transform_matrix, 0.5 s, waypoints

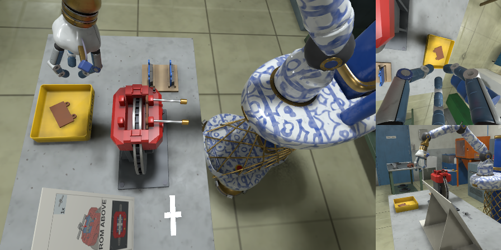R 690 -100 290, 38 2 -92, 82 -46 33, 23, tips 0 -19 147, 17 10 146, -17 10 146. Base. Camera 570 286 754, -21 -36 -91, -95 28 11
matrix: 0.421 0.823 0.382 0.690 0.887 -0.462 0.019 -0.100 0.192 0.330 -0.924 0.290; gripper: 0.023; thumb: 0.000 -0.019 0.147; index: 0.017 0.010 0.146; middle: -0.017 0.010 0.146
base: 0.000 0.000 0.000

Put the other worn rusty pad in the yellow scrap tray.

matrix: 0.307 0.941 0.145 0.607 0.951 -0.308 -0.015 -0.020 0.031 0.142 -0.989 0.322; thumb: 0.000 -0.019 0.146; middle: -0.018 0.011 0.146
